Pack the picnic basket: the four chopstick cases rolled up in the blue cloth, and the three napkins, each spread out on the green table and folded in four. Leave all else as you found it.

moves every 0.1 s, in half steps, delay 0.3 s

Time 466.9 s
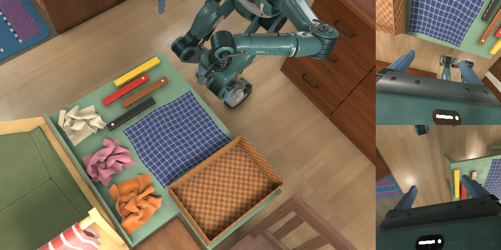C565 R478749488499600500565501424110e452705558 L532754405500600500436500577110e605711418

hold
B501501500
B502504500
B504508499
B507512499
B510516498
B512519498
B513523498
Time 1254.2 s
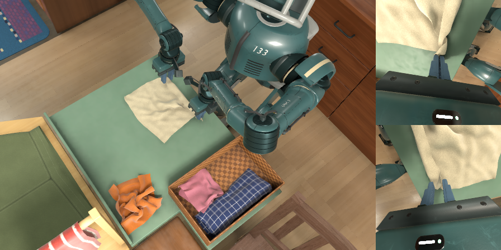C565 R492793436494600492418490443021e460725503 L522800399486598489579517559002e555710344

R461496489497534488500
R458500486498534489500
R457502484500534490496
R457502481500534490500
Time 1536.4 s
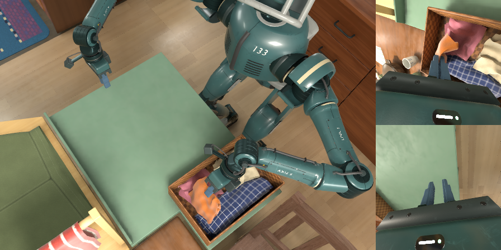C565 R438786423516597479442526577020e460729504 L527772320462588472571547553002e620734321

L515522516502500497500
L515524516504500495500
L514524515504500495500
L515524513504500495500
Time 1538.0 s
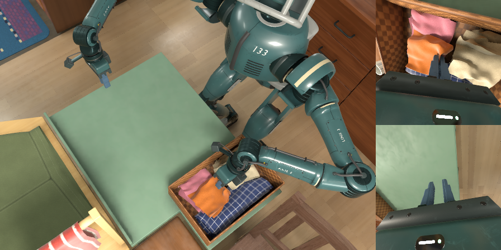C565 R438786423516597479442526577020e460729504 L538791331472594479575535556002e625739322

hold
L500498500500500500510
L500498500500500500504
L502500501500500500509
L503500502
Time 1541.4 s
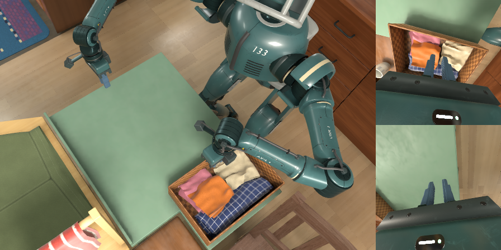C565 R438786423516597479442526577020e460729504 L533766343496600497580505560017e604728320

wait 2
L501500498500496500500
L503502500500492500503
L504506498501484498500
L507508498503476500500
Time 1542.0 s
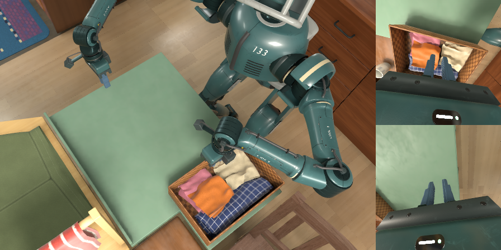C565 R438786423516597479442526577020e460729504 L532766344496600497580505560017e603728320

L508510496503468500500
L510512497503466500500
L510514497501464498500
L510514497501464498503
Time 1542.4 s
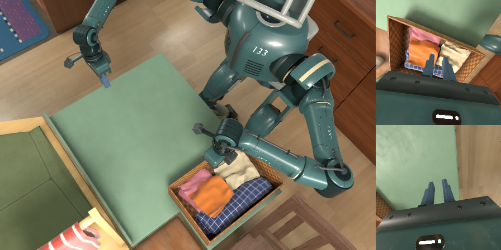C565 R438786423516597479442526577020e460729504 L534767343496600498570504571020e604728320

L510514497503464500500
L510514497503464500500e514496501
L510516497501464498500e510500500
L510516497501464498500e510504500
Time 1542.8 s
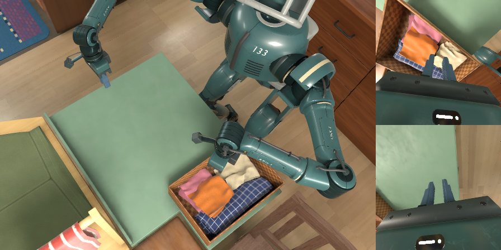C565 R438786423516597479442526577020e460729504 L536770343498600498548503587023e606729320

L511516498501464498500
L511516498500464500503
L510516500500464500500
L511516498501464498504
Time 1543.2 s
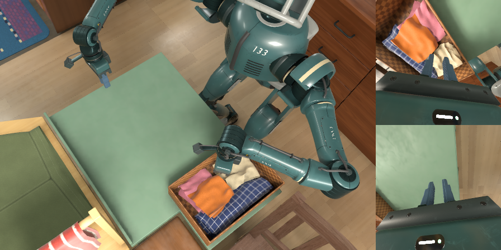C565 R438786423516597479442526577020e460729504 L538773342499600499523501597023e609730320

L511516498501464498500
L511516498501464498500
L511516498500464500500
L510518497502464501500
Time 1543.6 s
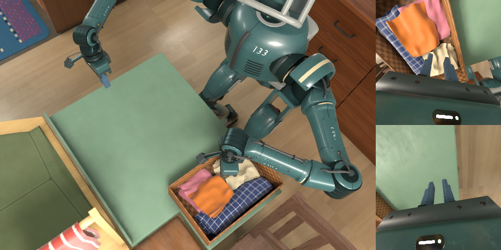C565 R438786423516597479442526577020e460729504 L540777342499600499495501600028e611731320

L511520498503464500500
L513524499501464498504
L512530501500464500500
L510536500500466500500
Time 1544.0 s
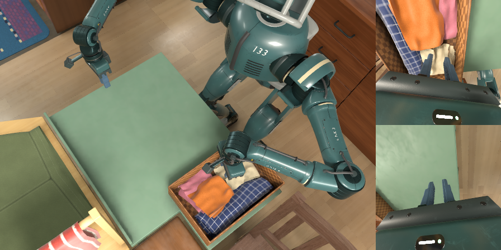C565 R438785423516597479442526577020e460729504 L542780341499600500468500595028e614733320

L507538500501474498500e507506500
L504536501500484500500e504504501
L503526500500492500500
L502516501500496500500
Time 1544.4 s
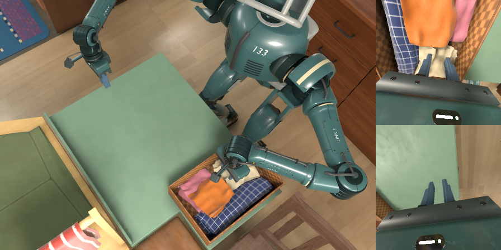C565 R438785423516597479442526577020e460729504 L545788341500600500445500583032e616735320

L500506500
L500502500
hold
hold
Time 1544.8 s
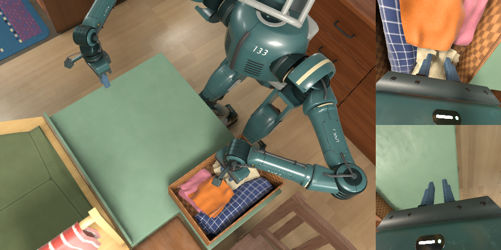C565 R438786423516597479442526577020e460729504 L545792342500600500440500580032e617736320

L500500500
L500502500
L500506500
L500510500
L500510500
L500510500
L500512500
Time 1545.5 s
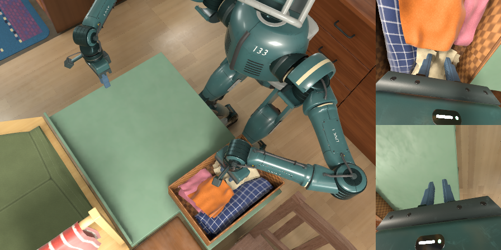C565 R438786423516597479442526577020e460729504 L545793342500600500440500580032e617737320

L501512498
L501512498
L500512500
L502510501
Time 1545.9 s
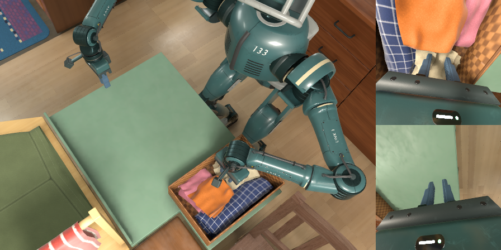C565 R438786423516597479442526577020e460729504 L545796341500600500440500580032e617737320

L502508501
hold
L500502500
hold
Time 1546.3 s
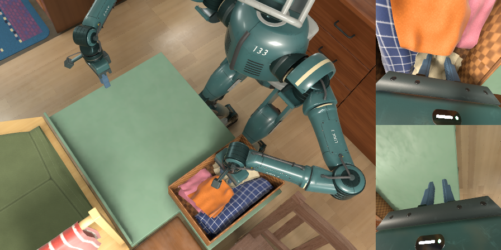C565 R438786423516597479442526577020e460729504 L545798341500600500440500580032e617738320

hold
L500500500500500500496
hold
hold
hold
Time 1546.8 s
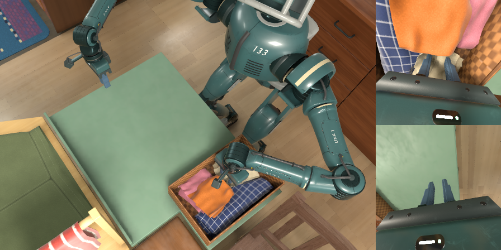C565 R438786423516597479442526577020e460729504 L545799341500600500440500580032e617738320

L500500500500500500496
hold
hold
hold
L500500500500500500496
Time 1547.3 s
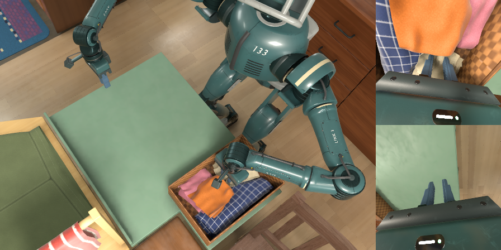C565 R438786423516597479442526577020e460729504 L545799341500600500440500580024e617738320

hold
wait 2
L500500500500500500496
hold
hold
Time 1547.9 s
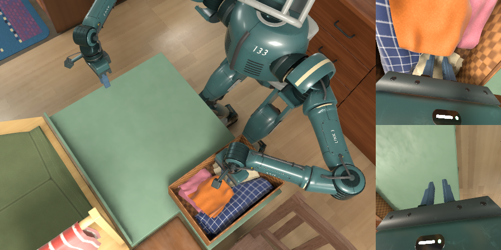C565 R438786423516597479442526577020e460729504 L545799341500600500440500580020e617738320

hold
L502500501500500500496
hold
hold
hold
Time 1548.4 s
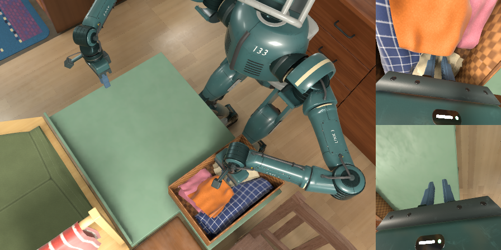C565 R438786423516597479442526577020e460729504 L545798341500600500440500580016e617738320

L500502500500500500497
hold
L500500500
hold
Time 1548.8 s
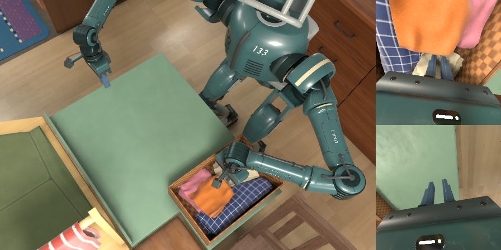C565 R438786423516597479442526577020e460729504 L546798342500600500440500580008e617738320

L500500500500500500497
hold
L500500500500500500505
hold
hold
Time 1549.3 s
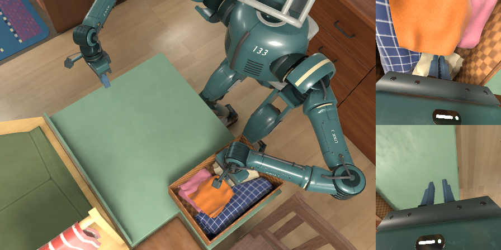C565 R438786423516597479442526577020e460729504 L546799342500600500440500580002e617738320

hold
hold
L500500500500500500495
hold
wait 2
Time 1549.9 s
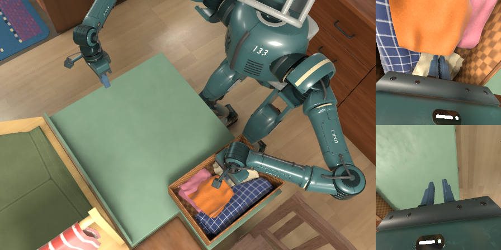C565 R438786423516597479442526577020e460729504 L546799342500600500440500580004e617738320

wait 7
L502498501
L502492501
L502484501
L502478501
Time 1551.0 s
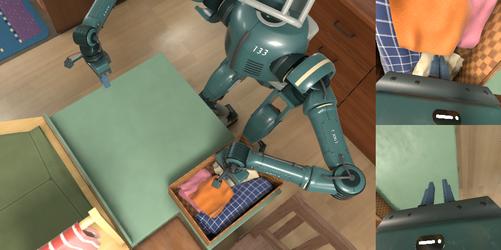C565 R438786423516597479442526577020e460729504 L546798342500600500440500580002e617738320

L502472504
L504468505
L505468506
L505470506
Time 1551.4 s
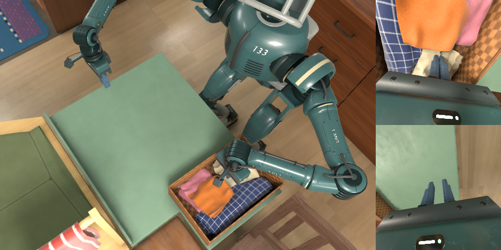C565 R438786423516597479442526577020e460729504 L546795342500600500440500580002e618738321

L507470508
L508470509
L510470510
L509472512
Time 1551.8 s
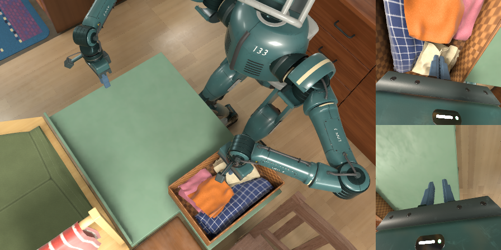C565 R438786423516597479442526577020e460729504 L547788343500600500440500580002e619736321

L509470512
L508468509
L508470509
L506470509e499484502
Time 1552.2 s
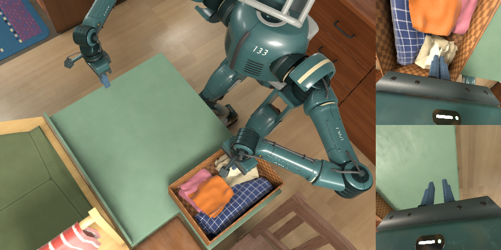C565 R438786423516597479442526577020e460729504 L549781346500600500440500580002e620734321

L502468507e496480502
L502468507
L502468507
L502468507
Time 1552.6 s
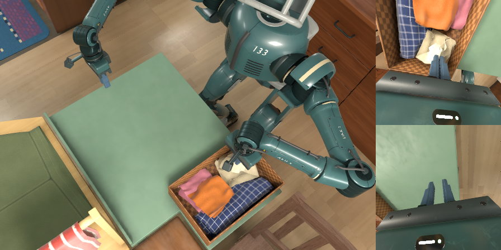C565 R438786423516597479442526577020e460729504 L551774348500600500440500580002e620731321

L501468506
L501470506
L499472504
L499474504
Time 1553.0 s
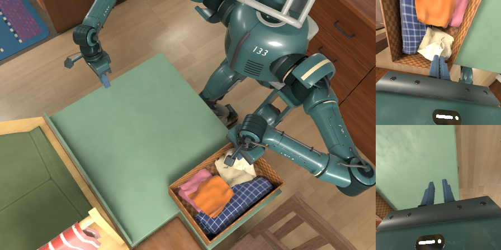C565 R438785423516597479442526577020e460729504 L551767349500600500440500580002e619729321

L499482502498498499500
L499490502
hold
L500498500
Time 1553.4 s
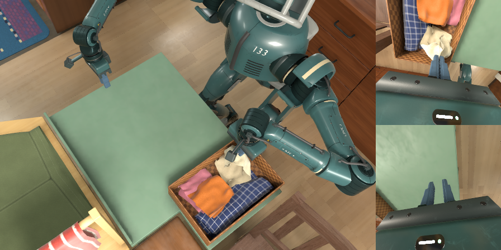C565 R438786423516597479442526577020e460729504 L551761350500600500440500580002e618726321

hold
hold
L500496500
L500488500500502500500
L500476500500504500500
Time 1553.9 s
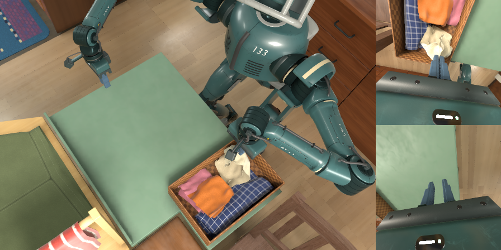C565 R438786423516597479442526577020e460729504 L551761350500600499439500580002e617726321

L500466500500504500500
L497458500500506500500
L497454500500508500500
L497452500500510500500
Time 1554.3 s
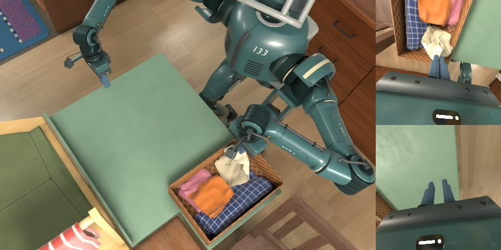C565 R438786423516597479442526577020e460729504 L551757350500600500441500581002e617725321

L499452502501510498500
L496450502500512500500e491470506
L496450502500512500500e496462509
L496450502500512500500e496460512
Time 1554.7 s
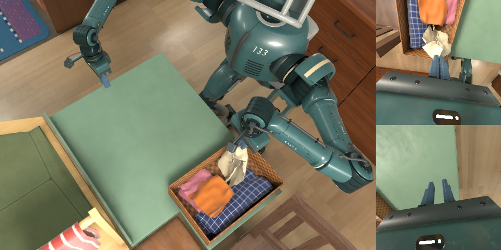C565 R438786423516597479442526577020e460729504 L551747350500600500446500584002e614721322

L496452502500512500500e496462512
L494452501500514500500e497460515
L496452502500514500500e497462515
L496450502500512500500e492466514
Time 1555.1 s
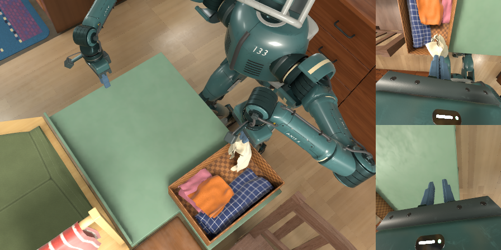C565 R438786423516597479442526577020e460729504 L550736351500600500454500589002e612714324

L493452502500512500500e495462516
L493452502500514500500e499456522
L492452504499516502500e501454526
L491452506499520502500e499454529
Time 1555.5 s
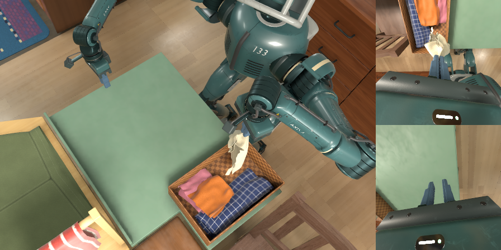C565 R438785423516597479442526577020e460729504 L549725352500600500463500593002e611706327

L488454506500522500500e495454531
L486466509500526500500e488466523
L481480513500530500500e481478513
L473492520500534500500e473486510
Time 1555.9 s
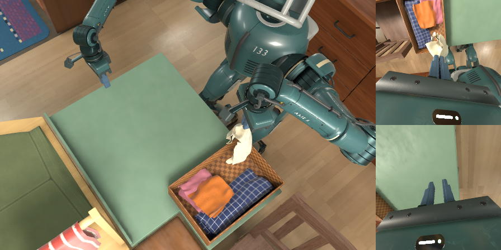C565 R438786423516597479442526577020e460729504 L547715353500600500476500597002e611696332

L468498526500532500500
L465500531500532500500
L464500533500530500500
L464500533502530501500
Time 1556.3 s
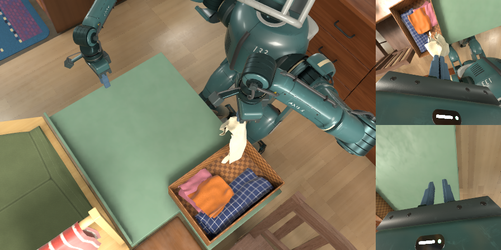C565 R438786423515597479442526577020e460729504 L542711356500600500499500600002e607690336

L464500533502530501500
L464500533499528502500
L464502533499528502500e462490514
L464504533500532500500e462492514
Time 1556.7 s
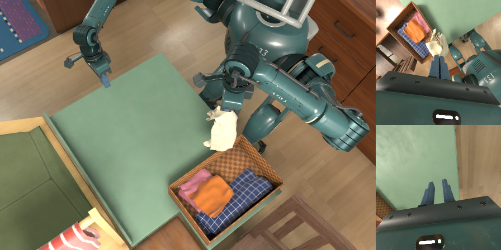C565 R438786423516597479442526577020e460729504 L534710363500600500522500598002e598689338

L463506530502532501500e461496513
L463512527502532501500e462502512
L465518527500532500500
L467524525500530500500
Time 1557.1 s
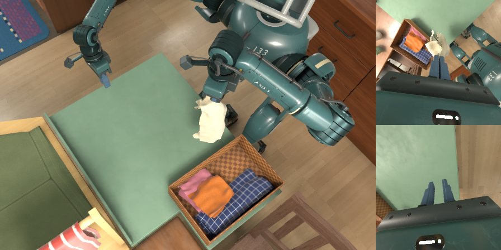C565 R438785423515597479442526577020e460729504 L526711370500600500543500590002e589687341

L468528524500528500500
L471532523500528500500
L472534522502526501500
L474530518500522503500
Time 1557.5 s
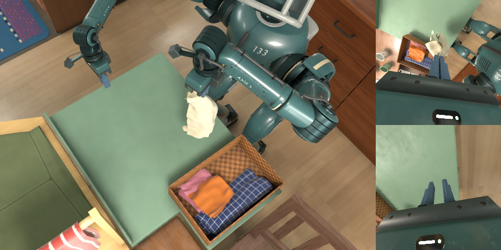C565 R438786423516597479442526577020e460729504 L519715376500600500563500578002e581688343

L479526515499520502500
L486520509500514500500
L491512506500508500500
L496504502500504500500
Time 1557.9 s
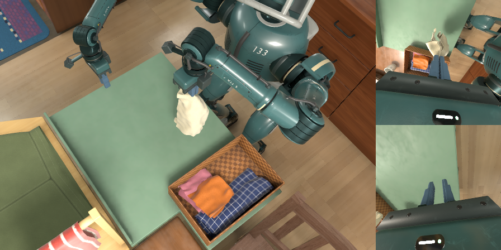C565 R438786423516597479442526577020e460729504 L513722380500600500576500565002e574691343

hold
L500500500
hold
hold
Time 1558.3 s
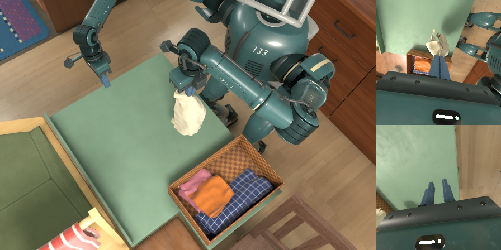C565 R438786423516597479442526577020e460729504 L511724381500600500580500560002e572692344

hold
hold
hold
hold
